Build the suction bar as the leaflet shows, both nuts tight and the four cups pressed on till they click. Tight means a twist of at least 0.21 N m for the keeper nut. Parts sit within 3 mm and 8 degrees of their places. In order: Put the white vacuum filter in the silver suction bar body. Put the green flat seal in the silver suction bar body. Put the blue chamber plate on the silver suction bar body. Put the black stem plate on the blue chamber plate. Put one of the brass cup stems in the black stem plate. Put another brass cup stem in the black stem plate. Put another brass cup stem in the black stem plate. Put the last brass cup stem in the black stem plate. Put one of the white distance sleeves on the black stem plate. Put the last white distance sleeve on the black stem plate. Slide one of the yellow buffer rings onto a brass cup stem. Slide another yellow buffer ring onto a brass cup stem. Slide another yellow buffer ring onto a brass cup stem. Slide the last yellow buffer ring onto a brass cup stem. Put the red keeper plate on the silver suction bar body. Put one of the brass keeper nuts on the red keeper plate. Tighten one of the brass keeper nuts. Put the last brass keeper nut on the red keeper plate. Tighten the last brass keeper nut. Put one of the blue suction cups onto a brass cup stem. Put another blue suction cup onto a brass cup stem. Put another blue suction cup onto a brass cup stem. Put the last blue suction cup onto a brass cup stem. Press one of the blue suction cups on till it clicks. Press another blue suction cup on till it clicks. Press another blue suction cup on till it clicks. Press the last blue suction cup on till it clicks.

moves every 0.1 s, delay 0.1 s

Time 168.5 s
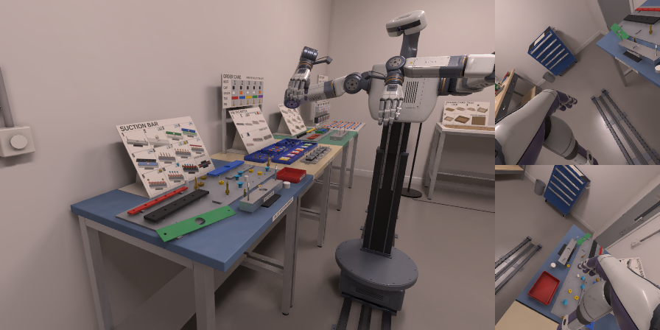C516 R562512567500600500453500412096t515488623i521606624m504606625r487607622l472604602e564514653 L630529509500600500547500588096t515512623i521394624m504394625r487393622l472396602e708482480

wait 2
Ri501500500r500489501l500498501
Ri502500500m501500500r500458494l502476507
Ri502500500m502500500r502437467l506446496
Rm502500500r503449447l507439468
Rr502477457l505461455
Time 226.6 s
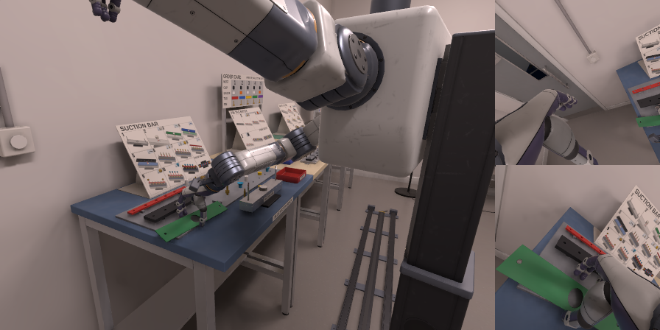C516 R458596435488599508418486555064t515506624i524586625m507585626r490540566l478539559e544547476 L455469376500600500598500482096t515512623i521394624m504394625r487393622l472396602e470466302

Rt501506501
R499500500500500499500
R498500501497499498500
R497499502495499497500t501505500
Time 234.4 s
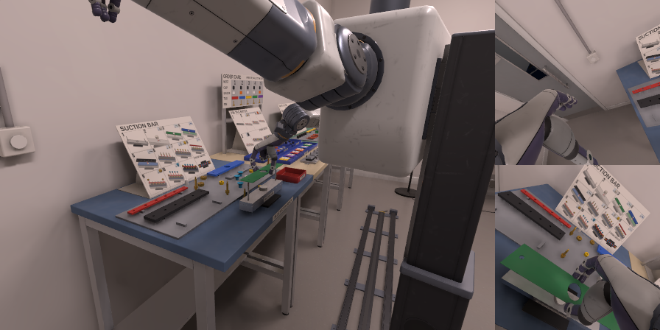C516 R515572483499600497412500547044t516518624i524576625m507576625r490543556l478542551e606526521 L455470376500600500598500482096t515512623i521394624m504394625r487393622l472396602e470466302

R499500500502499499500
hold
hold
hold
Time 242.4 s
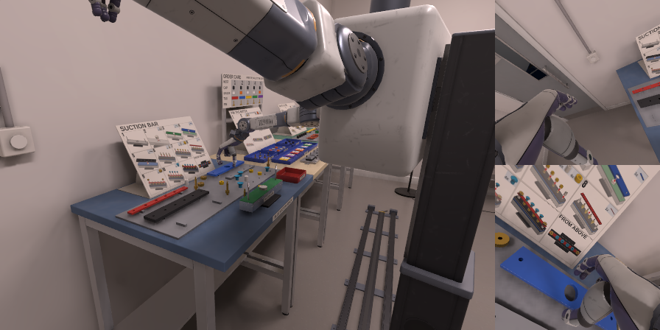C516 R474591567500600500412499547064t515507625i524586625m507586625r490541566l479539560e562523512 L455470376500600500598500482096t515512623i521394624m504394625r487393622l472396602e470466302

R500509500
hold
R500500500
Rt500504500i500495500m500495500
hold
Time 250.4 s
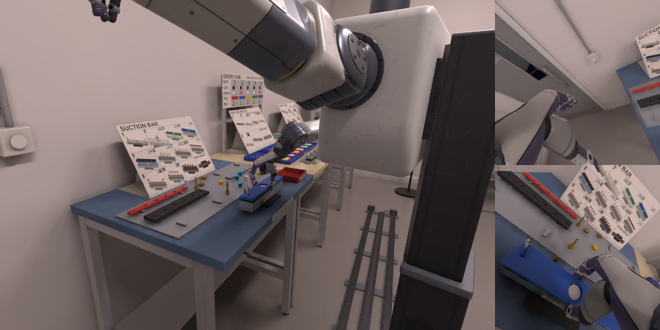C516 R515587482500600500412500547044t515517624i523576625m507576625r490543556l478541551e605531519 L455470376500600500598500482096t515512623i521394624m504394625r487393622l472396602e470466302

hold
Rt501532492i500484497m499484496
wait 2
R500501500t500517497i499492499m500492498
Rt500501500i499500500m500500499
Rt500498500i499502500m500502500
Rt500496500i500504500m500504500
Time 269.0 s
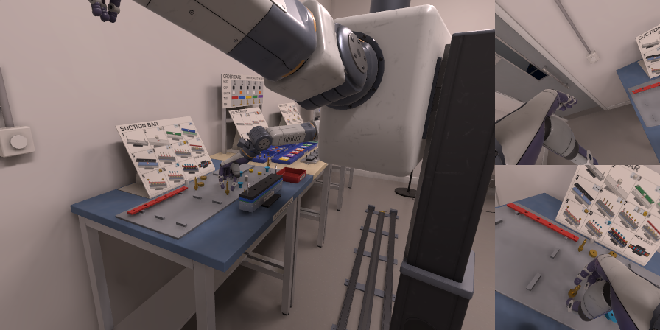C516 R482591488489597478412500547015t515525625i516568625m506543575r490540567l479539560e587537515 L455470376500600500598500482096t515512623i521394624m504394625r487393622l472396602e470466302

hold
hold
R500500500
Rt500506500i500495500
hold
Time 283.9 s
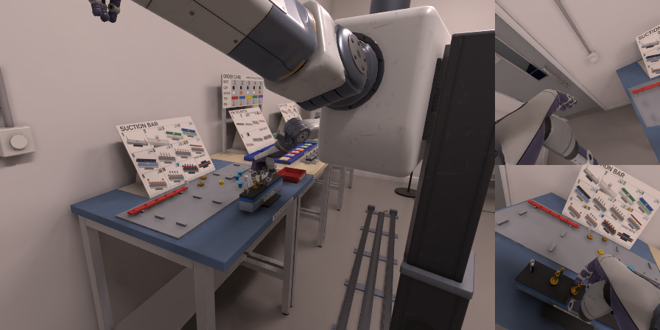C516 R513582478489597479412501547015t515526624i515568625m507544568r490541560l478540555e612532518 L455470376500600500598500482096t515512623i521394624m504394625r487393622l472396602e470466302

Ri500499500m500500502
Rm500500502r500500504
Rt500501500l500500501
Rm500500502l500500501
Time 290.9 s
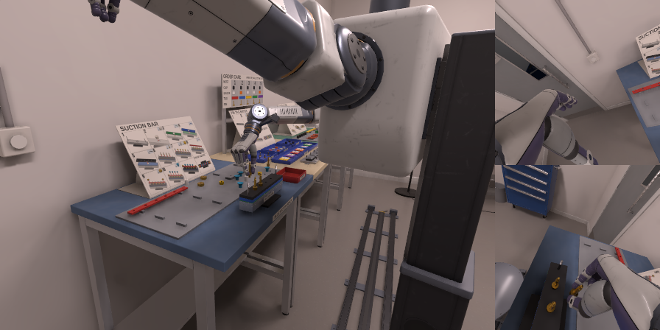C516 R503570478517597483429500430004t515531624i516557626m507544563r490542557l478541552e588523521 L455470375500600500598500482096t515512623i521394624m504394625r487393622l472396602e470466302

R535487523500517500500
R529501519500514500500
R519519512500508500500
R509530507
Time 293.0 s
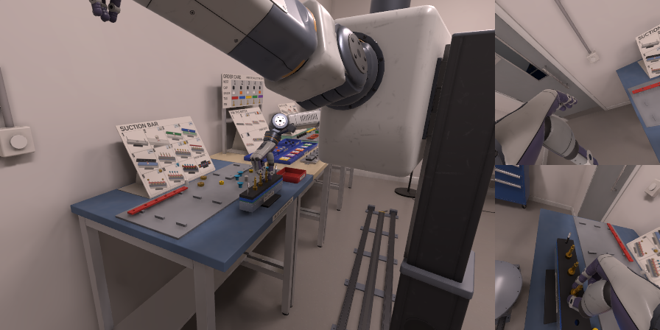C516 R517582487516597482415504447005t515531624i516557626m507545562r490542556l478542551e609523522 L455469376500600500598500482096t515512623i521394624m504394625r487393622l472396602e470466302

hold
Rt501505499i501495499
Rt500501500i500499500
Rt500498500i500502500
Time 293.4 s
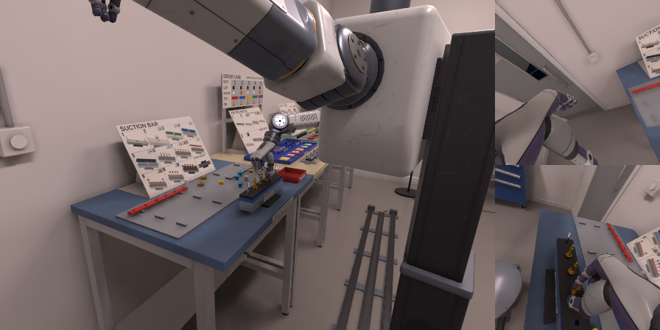C516 R517582487516597482415504447005t515531625i516558626m507545562r490542556l478542551e609523522 L455469376500600500598500482096t515512623i521394624m504394625r487393622l472396602e470466302

Rt500496500i499504500
Rt500492500i499511499m500500502r500499502l500499501
Rt500494500i499509499m500497504r500497503l501497503
Rt500499500i500505499m500499505r500498506l500499504
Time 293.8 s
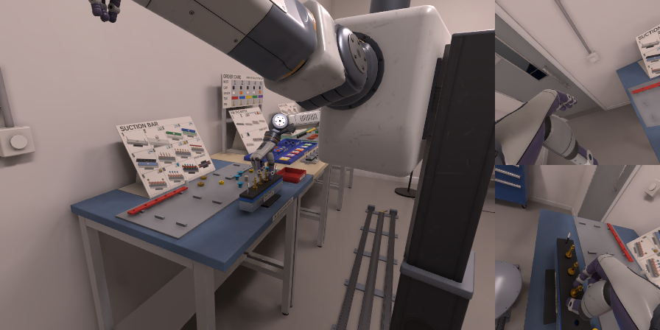C516 R517582487516597482415504447015t515525625i515565626m507545563r490542557l478541551e609523522 L455470376500600500598500482096t515512623i521394624m504394625r487393622l472396602e470466302

Rt500503500m500499507l500500505
Ri500499500m500500506r500500503l501499504
Rm499501504r500500502l501499504
Rm499500502r500500502l501499503
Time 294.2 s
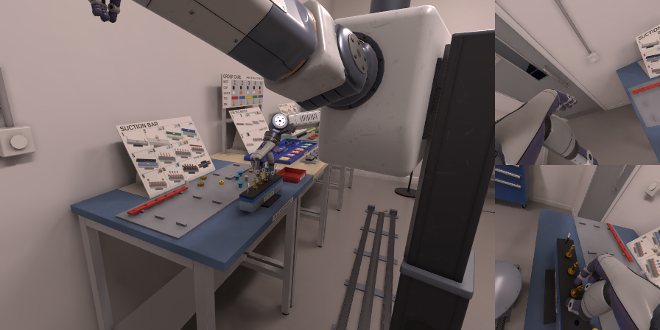C516 R517582487516597482415504447014t515527625i515567625m507543571r490540562l479540557e609523522 L455470376500600500598500482096t515512623i521394624m504394625r487393622l472396602e470466302

Rm500500502r500500502
Rm500500502r500500502
R500499500m500500502
R500489500r500500501e500492503
R500478501t500499500i500501500
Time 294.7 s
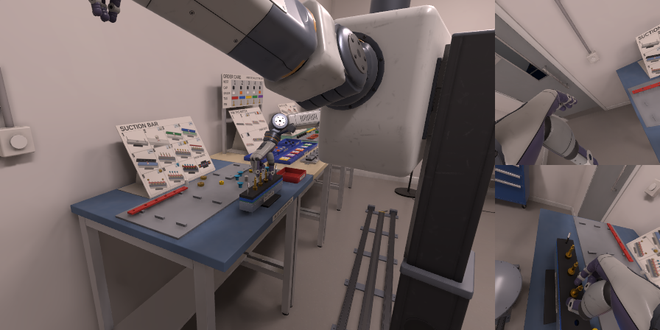C516 R517581487516597482415504447013t515527625i515567625m506543574r490540565l479539559e609523522 L455470376500600500598500482096t515512623i521394624m504394625r487393622l472396602e470466302

R501468507500502500500
R502467516500504500500
R504477531500509500500
R506491544499514500500
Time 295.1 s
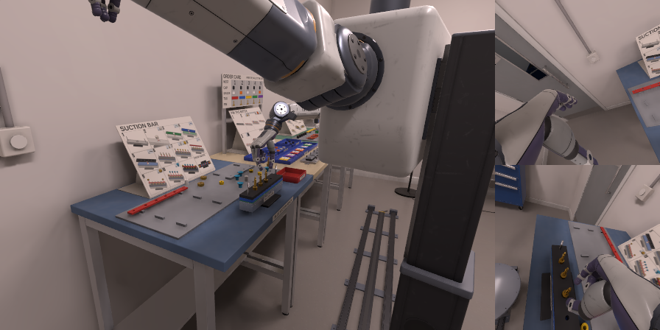C516 R517569491515597482413504451015t515526625i515568626m506543574r490540566l479539559e610517524 L455470376500600500598500482096t515512623i521394624m504394625r487393622l472396602e470466302

R507502551499517500500
R507505554500518501500
R507506554500518501500
R507506555500518501500
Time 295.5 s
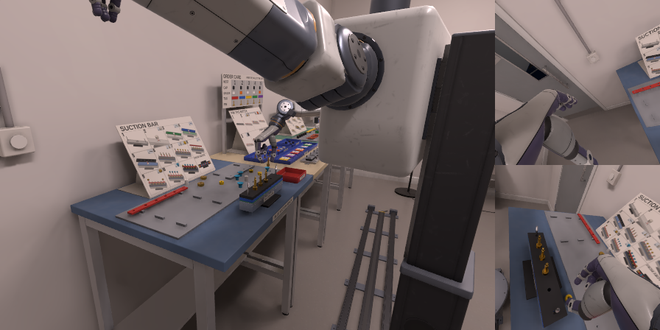C516 R520569512509597478404503472015t515526625i515568626m506543574r490540566l479539559e617515524 L455469376500600500598500482096t515512623i521394624m504394625r487393622l472396602e470466302

R507507554500517500500e508495499
R507507553500517501500
R507506554501517501500
R507506554501517501500
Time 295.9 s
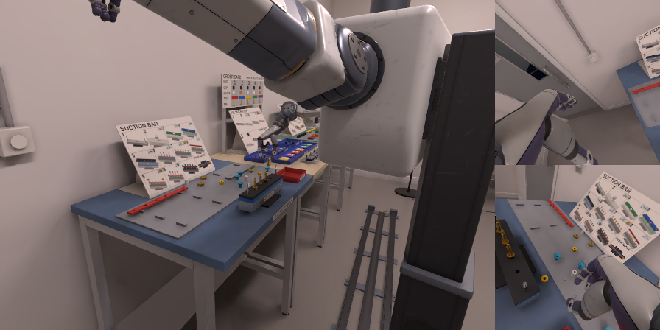C516 R522572534503597476400502496015t515526625i515568626m506543574r490540566l479539559e621513523 L455469376500600500598500482096t515512623i521394624m504394625r487393622l472396602e470466302

R506506553500517500500
R506506553500518500500
R507506554500518500500
R507506554501517501500
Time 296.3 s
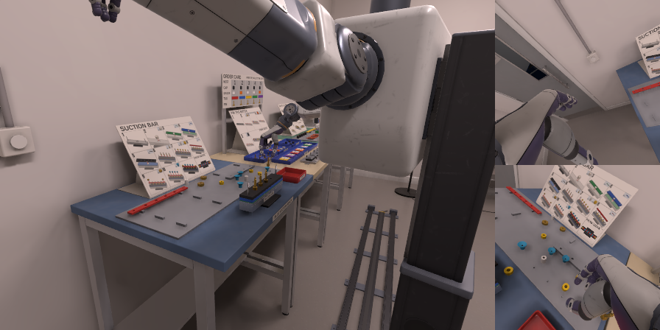C516 R524574555496597476402502521015t515526625i515568626m506543574r490540566l479539559e619514523 L455470376500600500598500482096t515512623i521394624m504394625r487393622l472396602e470466302

R507506552501517501500e486500503
R506507549501516501500
R505508539501513500500
R503510526500508500500
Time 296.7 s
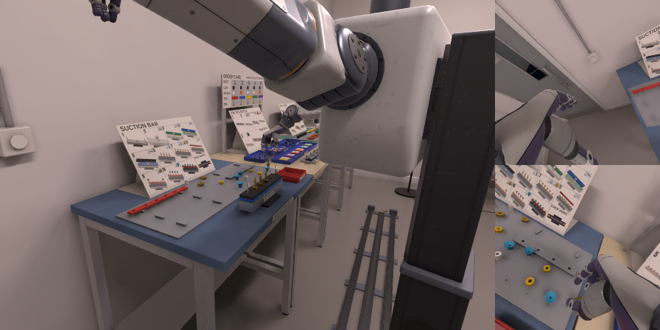C516 R526577576490597477409500542015t515526625i515568626m506543574r490540566l479539559e613515524 L455469376500600500598500482096t515512623i521394624m504394625r487393622l472396602e470466302

R501507513500504500500
R500503505
R500500500501501500500
hold
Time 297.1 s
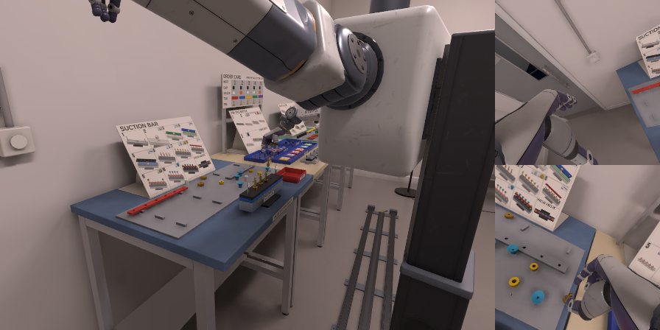C516 R526579581488597477412500547015t515526625i515568626m506543574r490540566l479539559e609517524 L455470376500600500598500482096t515512623i521394624m504394625r487393622l472396602e470466302

hold
hold
R500509500
R500517500
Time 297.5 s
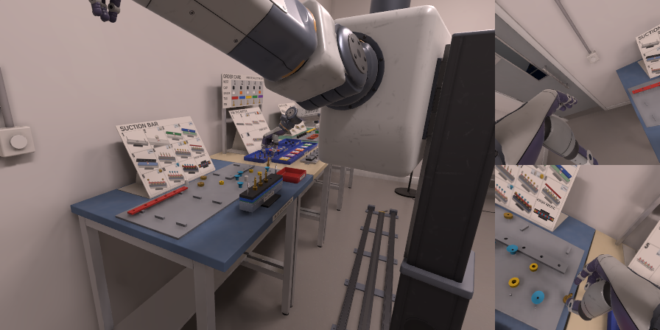C516 R526579581488597478412500548015t515526625i515568626m506543574r490540566l479539559e609517524 L455469376500600500598500482096t515512623i521394624m504394625r487393622l472396602e470466302

R500521500
R500519500
R500518500
R500517500
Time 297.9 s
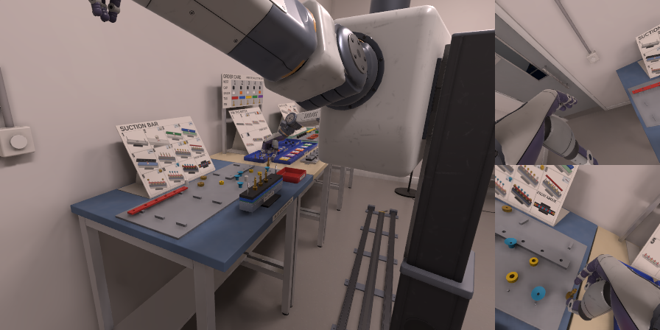C516 R526587581488597478412500548015t515526625i515568626m506543574r490540566l479539559e607520523 L455470376500600500598500482096t515512623i521394624m504394625r487393622l472396602e470466302

R500516500
R500515500
R499511499
hold
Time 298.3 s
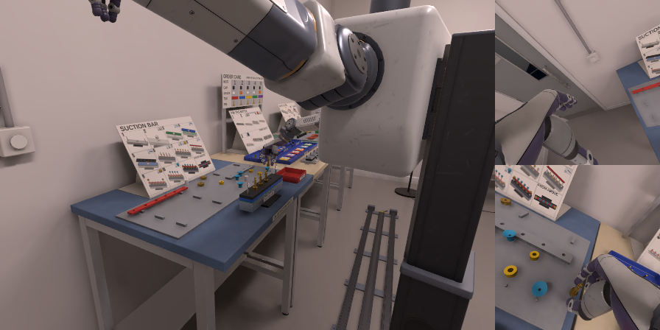C516 R526594581488597478412500548015t515526625i515568626m506543574r490540566l479539559e604524522 L455470376500600500598500482096t515512623i521394624m504394625r487393622l472396602e470466302

hold
Rt500507500i500495500
hold
Ri500494500
Rt500506500i500494500
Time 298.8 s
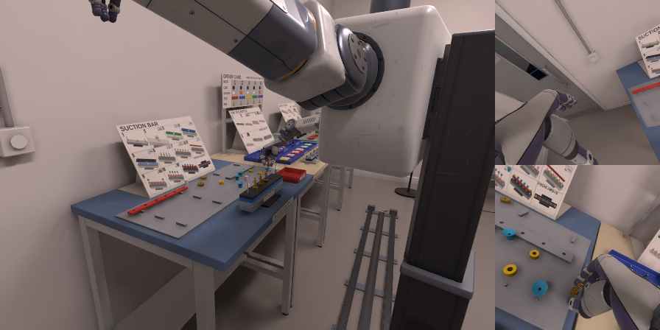C516 R526594581488597478412500548008t515531625i515565626m506543574r490540566l479539559e604524522 L455469376500600500598500482096t515512623i521394624m504394625r487393622l472396602e470466302

Rt500505500i501494500
Rt500502499i500498499
Rt500505498i501495498m500500499
Rt500510497i501491497m500500497r500500497l500500497
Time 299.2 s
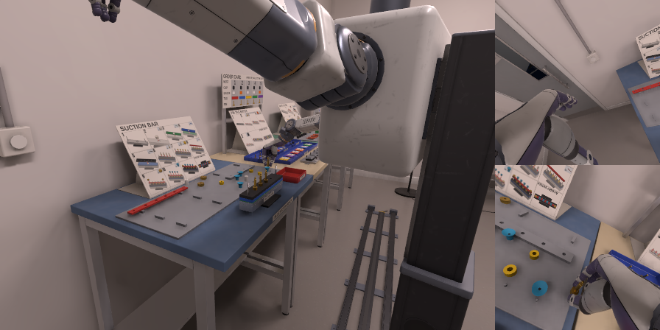C516 R526594581488597478412500548004t515533625i516561626m506543574r490540566l479539559e604524522 L455470376500600500598500482096t515512623i521394624m504394625r487393622l472396602e470466302

Rt501510497
Rm500500497r500500497l501500497
R500500500m500500497r500500497l501501497
Rm500500497
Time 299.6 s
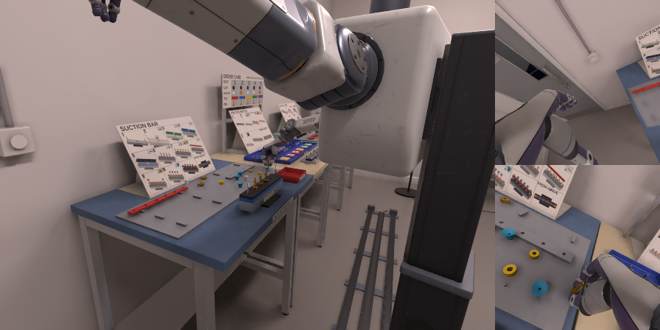C516 R526594581488597478412500548002t515535624i515561626m506544571r491540563l479539557e604524522 L455470376500600500598500482096t515512623i521394624m504394625r487393622l472396602e470466302

Rm500500497r500500497l500500498
Rm500500497r500500497l500500498
R500494498500499500500
R500484495m500500497r499501498l500501498
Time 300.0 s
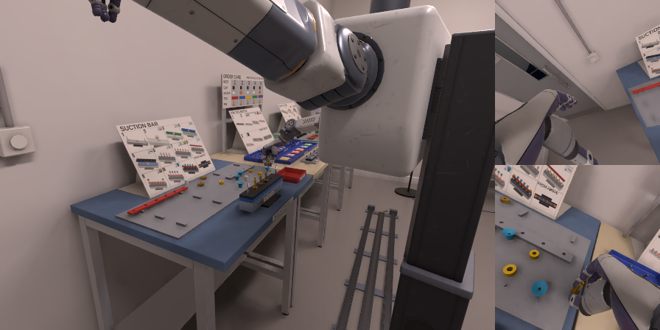C516 R526594581488597478412500548003t515535624i515561626m506544567r491540559l479540553e604524522 L455470376500600500598500482096t515512623i521394624m504394625r487393622l472396602e470466302

R499477483500498500500
R498478465500497500500m500500497
R498482451500495500500m500501498r500501499l500501499e537482500
R498482445500494500500
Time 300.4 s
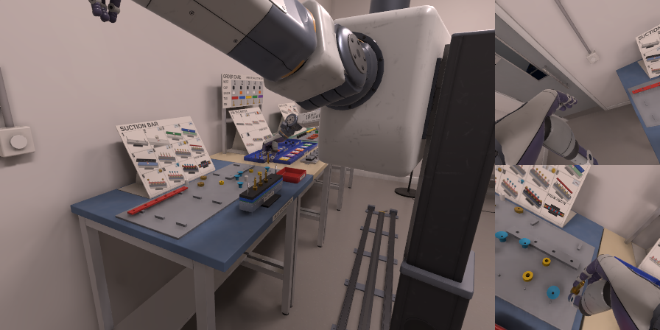C516 R526586571489597478410500544003t515535624i515561626m506544564r490540557l479541552e612520523 L455470376500600500598500482096t515512623i521394624m504394625r487393622l472396602e470466302

R497482445499494500500
R496483445499494500500m500500499r500502499
R496483445499494500500
R496483445499494500500
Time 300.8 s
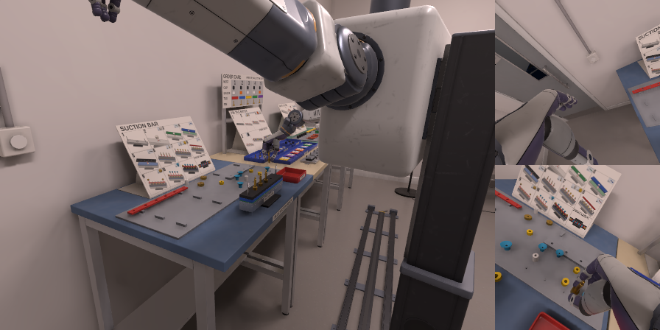C516 R525579549491597477407500537003t515535624i515561626m507545563r490542556l478542551e625513522 L455470376500600500598500482096t515512623i521394624m504394625r487393622l472396602e470466302

R497483445499494500500
R497483445499494500500
R496483445500494500500
R496482446500494500500
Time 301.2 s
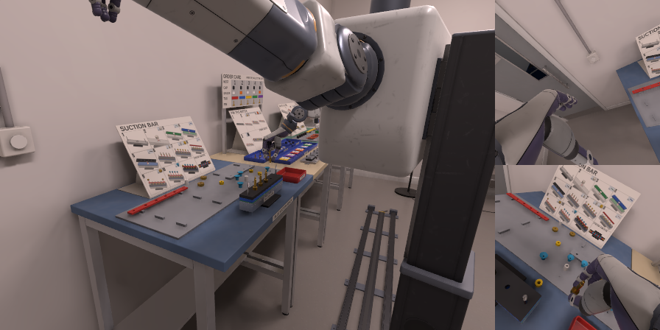C516 R524572527493597476404500529003t515535624i515561626m507545562r490543556l478542551e631510521 L455469376500600500598500482096t515512623i521394624m504394625r487393622l472396602e470466302

R496483446499494500500
R497485446499494500500e498498501
R498498453499495500500e495500502
R498516465
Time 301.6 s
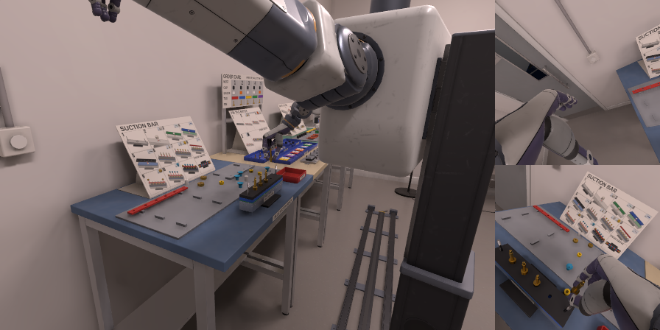C516 R524566505495597476402500522003t515535624i515561626m507545562r490543556l478542551e632509521 L455469376500600500598500482096t515512623i521394624m504394625r487393622l472396602e470466302

R498530480499498500500
R499533491
R500525499
R501513501
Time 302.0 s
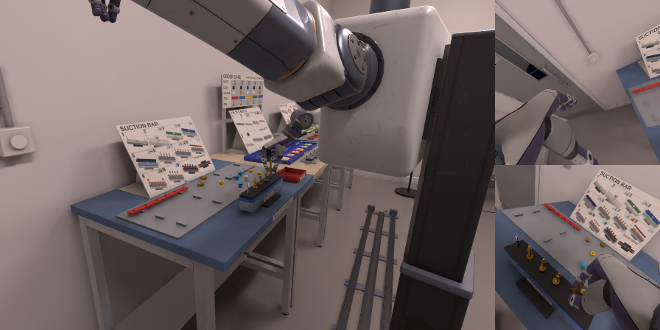C516 R523577497496597475402500519003t515535624i515561626m507545562r490543556l478542551e629512521 L455470376500600500598500482096t515512623i521394624m504394625r487393622l472396602e470466302

hold
R501500500
hold
R500501500501500500500
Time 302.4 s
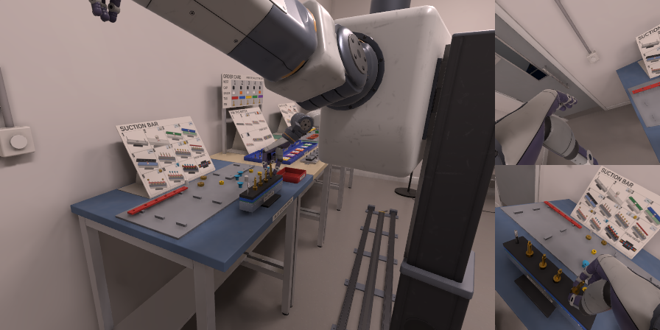C516 R523578497495597475402500519003t515535624i515561626m507545562r490543556l478542551e629513521 L455469376500600500598500482096t515512623i521394624m504394625r487393622l472396602e470466302

R500503500502500504500
R501505499503500507500
R501507499
R501507499501500502500
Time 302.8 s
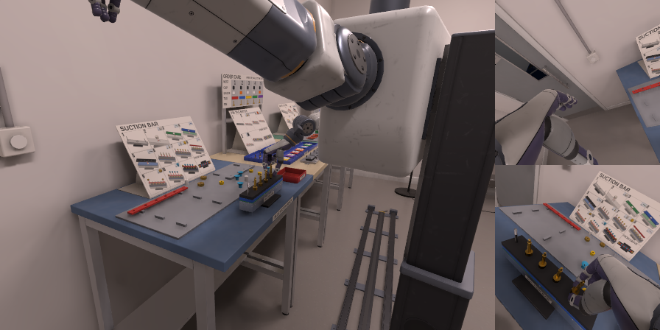C516 R523580498490597478402494519003t515535624i515561626m507545562r490543556l478542551e630514520 L455470376500600500598500482096t515512623i521394624m504394625r487393622l472396602e470466302

R500505500
R500503500
hold
hold
